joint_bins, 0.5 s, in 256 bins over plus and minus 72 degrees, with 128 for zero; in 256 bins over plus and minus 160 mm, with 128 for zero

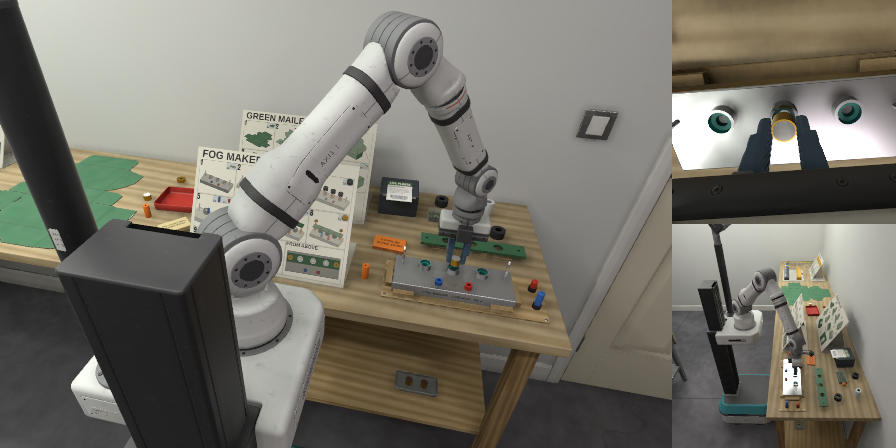R joints 47 41 104 0 35 -48, 422 -394 80, 0 0 -100, 1 -100 0, 23. Torso joints 588. Base. Camera -433 -248 734, 81 15 -57, 20 -98 3

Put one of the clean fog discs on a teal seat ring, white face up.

128 129 128 128 127 128 0 128 128 128 128
